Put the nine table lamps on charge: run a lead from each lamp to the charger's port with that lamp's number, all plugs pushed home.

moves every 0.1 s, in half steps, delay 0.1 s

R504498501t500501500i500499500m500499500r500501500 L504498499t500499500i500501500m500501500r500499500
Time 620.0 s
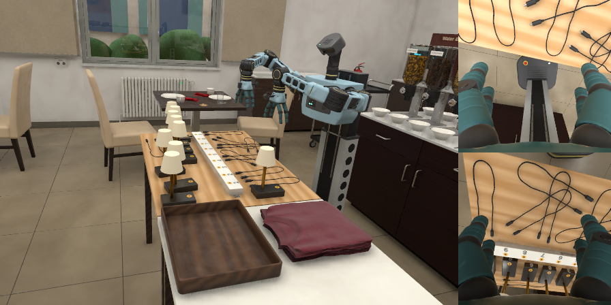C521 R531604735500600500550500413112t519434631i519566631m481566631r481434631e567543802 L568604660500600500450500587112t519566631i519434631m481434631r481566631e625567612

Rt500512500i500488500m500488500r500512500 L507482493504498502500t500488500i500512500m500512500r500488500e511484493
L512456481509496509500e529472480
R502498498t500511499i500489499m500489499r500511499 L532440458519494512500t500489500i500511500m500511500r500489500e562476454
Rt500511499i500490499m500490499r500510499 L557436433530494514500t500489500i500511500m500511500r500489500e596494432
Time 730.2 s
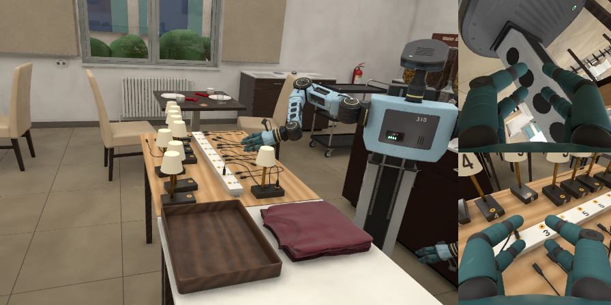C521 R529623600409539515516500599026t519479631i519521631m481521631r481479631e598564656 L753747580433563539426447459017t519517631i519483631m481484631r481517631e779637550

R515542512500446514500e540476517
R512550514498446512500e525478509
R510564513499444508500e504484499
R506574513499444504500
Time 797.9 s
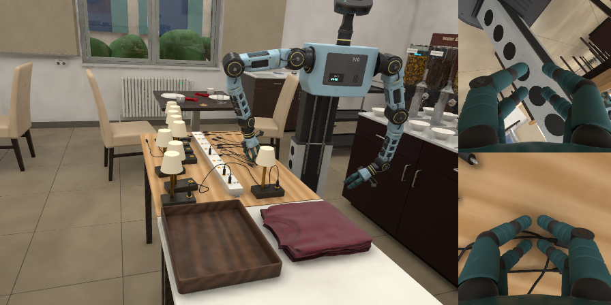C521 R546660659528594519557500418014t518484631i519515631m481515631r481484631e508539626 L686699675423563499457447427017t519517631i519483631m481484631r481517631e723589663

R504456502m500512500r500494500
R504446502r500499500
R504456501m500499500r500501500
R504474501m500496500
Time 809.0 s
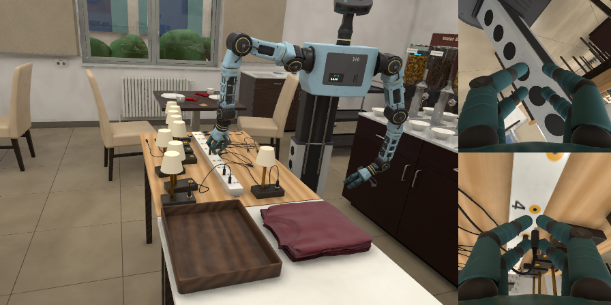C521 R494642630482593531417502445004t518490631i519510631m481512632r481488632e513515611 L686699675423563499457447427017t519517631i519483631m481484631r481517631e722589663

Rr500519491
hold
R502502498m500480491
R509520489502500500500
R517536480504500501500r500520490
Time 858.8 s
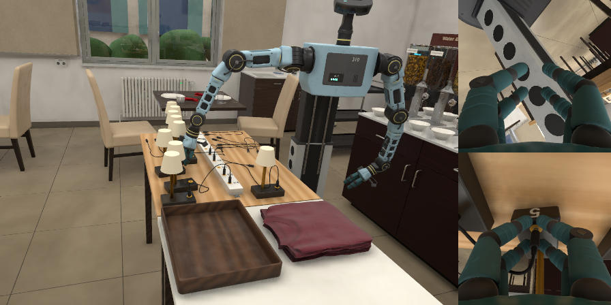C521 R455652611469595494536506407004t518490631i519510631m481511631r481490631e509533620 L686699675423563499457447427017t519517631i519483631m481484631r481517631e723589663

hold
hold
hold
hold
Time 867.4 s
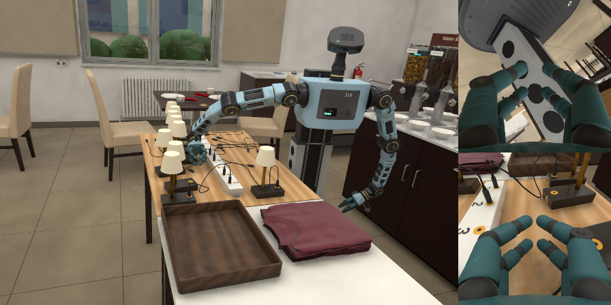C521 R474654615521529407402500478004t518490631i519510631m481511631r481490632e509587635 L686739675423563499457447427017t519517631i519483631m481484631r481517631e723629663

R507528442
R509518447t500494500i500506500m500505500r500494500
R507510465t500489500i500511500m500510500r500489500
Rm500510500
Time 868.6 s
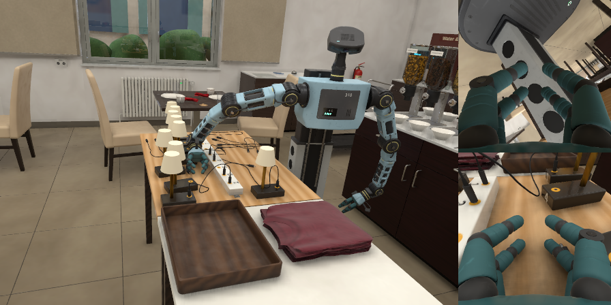C521 R475658605516530406401500483025t518479631i519521631m481521631r481479632e509584631 L686739675423563499457447427017t519517631i519483631m481484631r481517631e723629663

hold
R504498499502506500500
hold
Rt500501500m500499500r500502500
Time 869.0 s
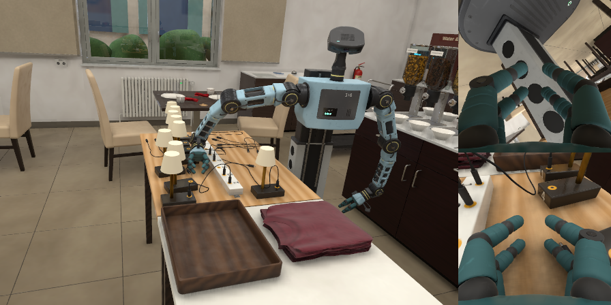C521 R476658605511532406401500488025t518479631i519521631m481521631r481479632e508580630 L686739675423563499457447427017t519517631i519483631m481484631r481517631e723629663

R502498500t500504499i500494498m500494498r500507498
Rt500503500i500497500m500497500r500503500
Rt500503499i500495499m500495499r500505498
Rt500499500i500502500m500501500r500499500
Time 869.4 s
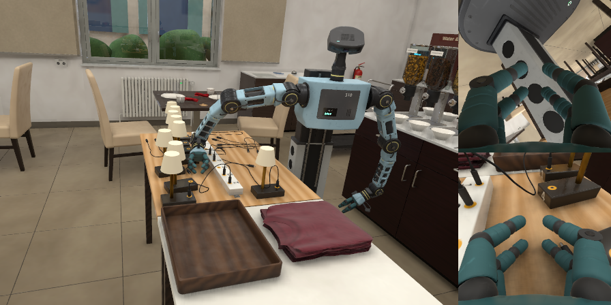C521 R476658605511532406401500488020t518482631i519518630m481518630r481483630e508580630 L686739675423563499457447427017t519517631i519483631m481484631r481517631e723629663

Rt500500501i500501500m500501500
Ri500501501r500498501
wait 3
R502488498504500501500t500494500i500506500m500506501r500495500
R500476498508502501500t500486500i500514500m500514501r500486500
R496474498514510502500t500487499
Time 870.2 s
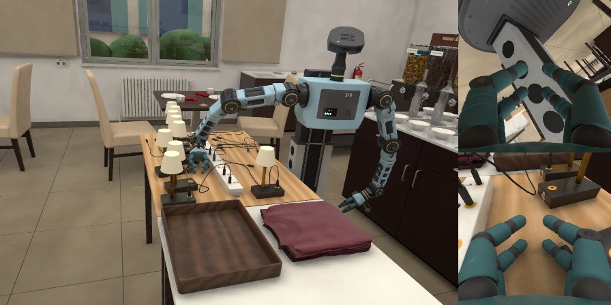C521 R476658605511533406401500488022t518481632i519519631m481519631r481481631e508580630 L686739675423563499457447427017t519517631i519483631m481484631r481517631e723629663

R492478499518518502500m500509500
R486486502520526501500
R481490504518532500500t500499500
R477496505514532500500
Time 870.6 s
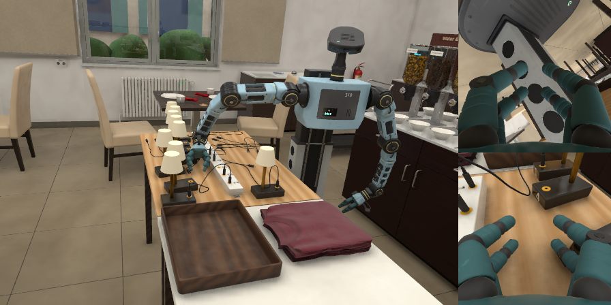C521 R474655605502542409400500498047t518468631i519531631m481531631r481468631e508569626 L686739675423563499457447427017t519517631i519483631m481484631r481517631e723629663

R475498505510530499500
R479500505506524499500
R485502504
hold
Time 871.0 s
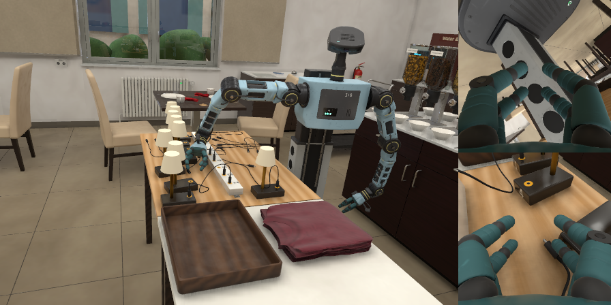C521 R470655606488547412401500514048t518468631i519532631m481532631r481468631e508566625 L686739675423563499457447427017t519517631i519483631m481484631r481517631e723629663

hold
R500500500500502500500
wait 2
R502498500
hold
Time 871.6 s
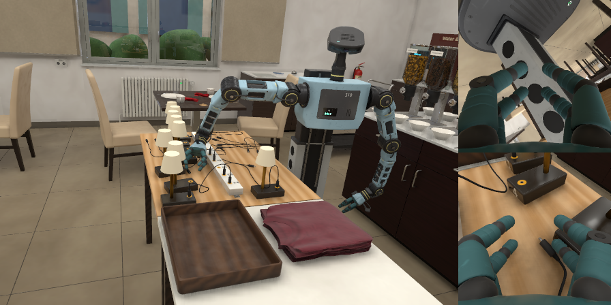C521 R469655606486547413401500516048t518468631i519532631m481532631r481468631e508566625 L686739675423563499457447427017t519517631i519483631m481484631r481517631e723629663

R502502500
R502508500
R506510499500498500500
R508508499500496500500t500501500i500499500m500499500r500501500
R512508500500494502500t500504500i500493499m500493499r500507499
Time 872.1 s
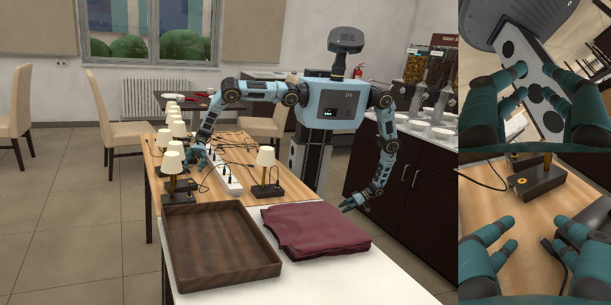C521 R469656606486547413401500516048t518468631i519532631m481532631r481468631e508567626 L686739675423563499457447427017t519517631i519483631m481484631r481517631e723629663

R514506500500492502500t500504500i500496500m500496500r500505500
R514506500498490500500i500495499m500495499r500505499
R516506500498490500500t500506499i500491498m500490498r500509498
R516508498498490500500t500509498i500487497m500486497r500512497
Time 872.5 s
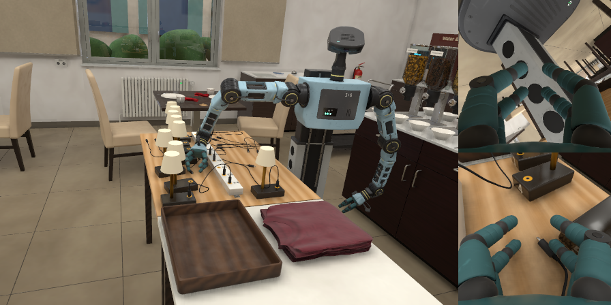C521 R471657606490546412401500511039t518472631i519527631m481527631r481473631e508568626 L686739675423563499457447427017t519517631i519483631m481484631r481517631e723629663

R514508498500492500500t500506499i500492499m500491499r500508499
R514506498500492500500t500507499i500491498m500491498r500509498
R514502500500492500500t500504500i500496500m500496500r500504500
R514500500498492500500t500506499i500493498m500493498r500507498
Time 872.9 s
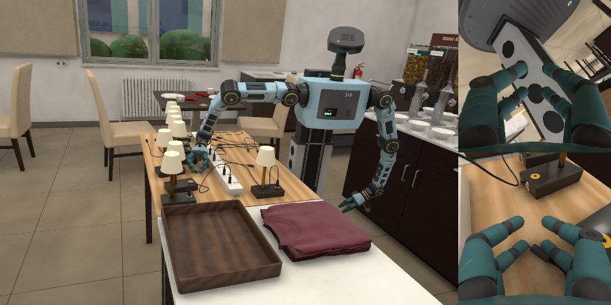C521 R473659606494546411400500507018t518481629i519515628m481515629r481484628e508569626 L686739675423563499457447427017t519517631i519483631m481484631r481517631e723629663

R514498500498492500500t500497502i500507503m500507503r500494503
Ri500508503
R506498499500496500500m500509503r500492503
Rm500504501r500496501
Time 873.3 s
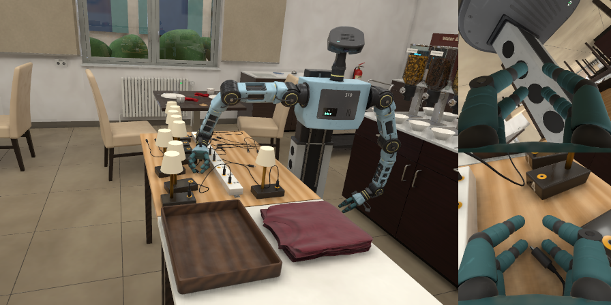C521 R475659606498545411400500503024t518479631i519520631m481520631r481480631e507570626 L686739675423563499457447427017t519517631i519483631m481484631r481517631e723629663

hold
hold
hold
R502500500
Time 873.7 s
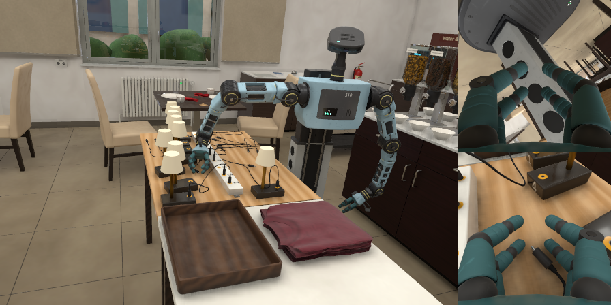C521 R475659606498545411400500502026t518479631i519521631m481521631r481479631e507570626 L686739675423563499457447427017t519517631i519483631m481484631r481517631e723629663

hold
hold
hold
R497498510500502500500t500497500i500503500m500502500r500498500
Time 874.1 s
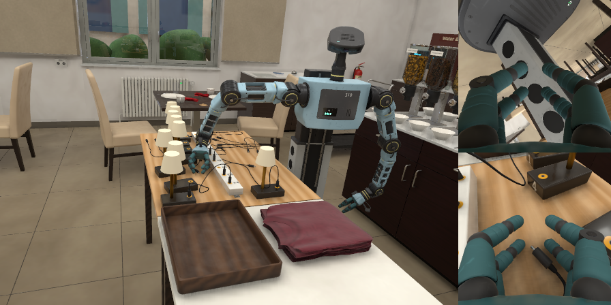C521 R475659606498545411400500502026t518479631i519521631m481521631r481479631e507570627 L686739675423563499457447427017t519517631i519483631m481484631r481517631e723629663

R491498519502506500500
R488498527502508500500t500498500
R488500527504510501500i500501500
R491500519
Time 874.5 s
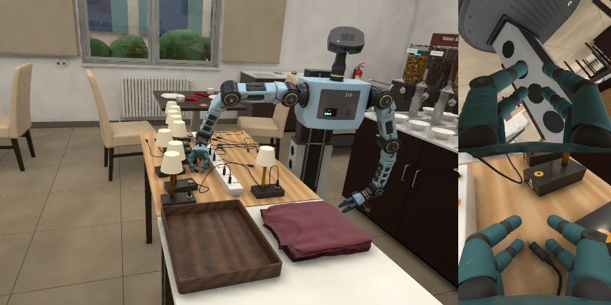C521 R473659609495546412400500506031t518476631i519524631m481523631r481477631e507571627 L686739675423563499457447427017t519517631i519483631m481484631r481517631e723629663

hold
hold
Rt500501500i500499500m500499500r500501500
R502498502t500505498i500494498m500493498r500506498
Rt500503500i500497500m500497500r500503500
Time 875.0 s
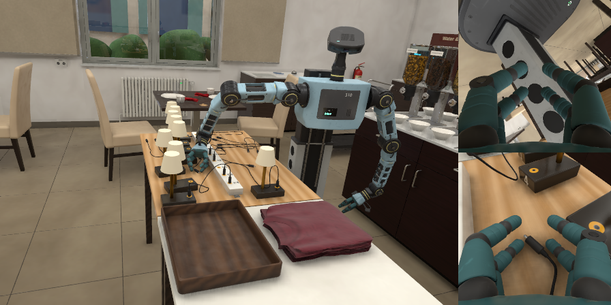C521 R473659611493547412400500508031t518476631i519524631m481523631r481477631e507571627 L686739675423563499457447427017t519517631i519483631m481484631r481517631e723629663

Rt500503499i500495499m500495499r500505499
Rt500503501i500498501m500498501r500502501
Rt500502499i500497499m500496499r500504499
Rt500505499i500493498m500492498r500508498
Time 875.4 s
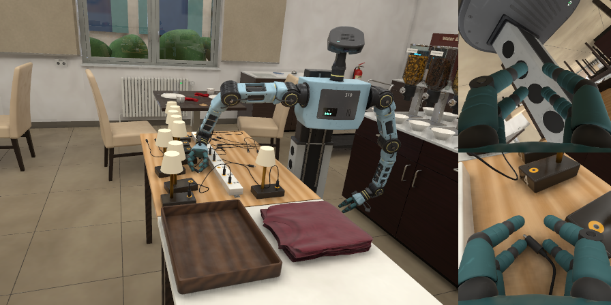C521 R473659611493547412400500508021t518481631i519519631m481518631r481482631e507571627 L686739675423563499457447427017t519517631i519483631m481484631r481517631e723629663

Rt500506497i500489496m500488495r500511496
Rt500503499i500495498m500494498r500505498
R500500502t500502499i500495498m500494497r500506497
R499500504t500501500m500494498
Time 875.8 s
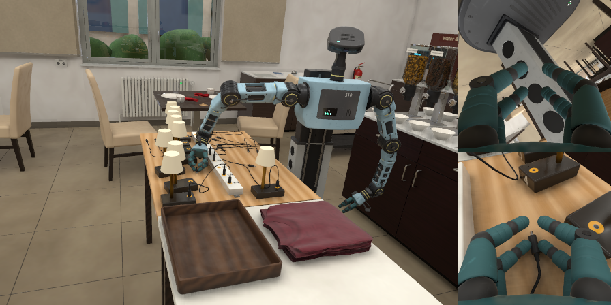C521 R473659611493547412400500508008t518486629i519511628m481512629r481487629e507571627 L686739675423563499457447427017t519517631i519483631m481484631r481517631e723629663

R499500508t500504499i500495499m500492497r500508497
R499498508r500508498
hold
R501498504t500501500i500499500m500493498
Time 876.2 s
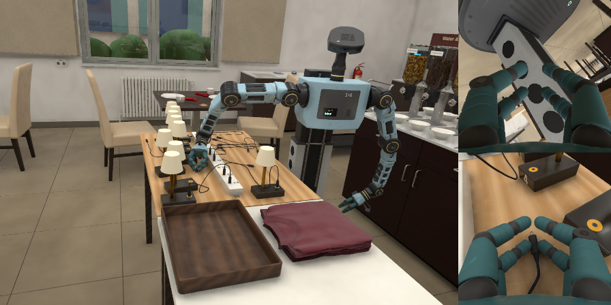C521 R472659612494547412400500507000t518490628i519506627m481511629r481488629e507571627 L686739675423563499457447427017t519517631i519483631m481484631r481517631e723629663

Rt500494503i500510504m500506503r500495502
Rm500507503
Rr500494502
Rm500503501r500498501
